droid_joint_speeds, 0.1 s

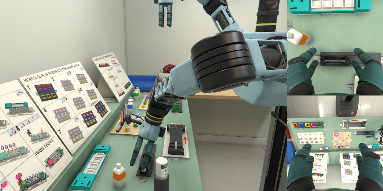R joints -21 144 52 80 139 -110 -56, 412 -236 498, 0 0 -100, 0 100 0, 112, tips 19 -66 131, 19 66 131, -19 66 131, -19 -66 131. L joints 100 49 -124 118 -117 59 -10, 463 188 51, 31 1 -95, 2 -100 0, 91, tips 19 54 131, 19 -53 131, -19 -53 131, -19 54 131. Torso joints 673. Base. Camera 345 814 450, 16 -95 -28, -99 -16 -1

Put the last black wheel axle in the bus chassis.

[0.00, 0.00, 0.00, 0.00, 0.00, 0.00, 0.00, 0.00, 0.000, 0.000, 0.000, 0.000, 0.000, 0.000, 0.000, 0.000, 0.000, 0.000, 0.000, 0.000, -0.12, -0.03, -0.03, -0.07, -0.12, -0.07, 0.05, 0.18, 0.000, 0.000, 0.000, 0.000, 0.000, 0.000, 0.000, 0.000, 0.000, 0.000, 0.000, 0.000, 0.000, 0.000, 0.000, 0.00]
